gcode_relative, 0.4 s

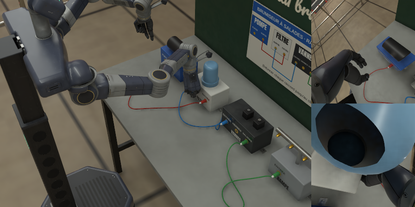R 626 -121 58, 6 40 -91, -15 -90 -41, 6, tips 13 36 124, 24 57 126, 6 57 125, -10 43 56, -22 42 51. L 529 103 284, 8 -27 -96, -13 -96 26, 25, tips 15 -27 124, 23 -66 125, 6 -66 125, -10 -40 66, -21 -39 59. Base. Camera -176 -1376 1393, 31 65 -69, 88 -47 -5

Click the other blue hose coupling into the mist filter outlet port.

T1 G91 G1 X-5.5 Y-1.0 Z-1.2 A-0.2 B0.8 C-0.2 S37.2
T1 M100 (thumb) -6.4 -66.4 26.0
T1 M100 (index) 5.6 48.0 12.5
T1 M100 (middle) 1.9 44.0 13.2
T1 M100 (ring) 0.2 -3.5 7.1
T1 M100 (little) -0.5 -1.2 6.3
T2 G91 G1 X0.4 Y0.1 Z-0.2 A0.0 B0.0 C0.0 S24.5
M100 (base) 0.3 0.1 0.1
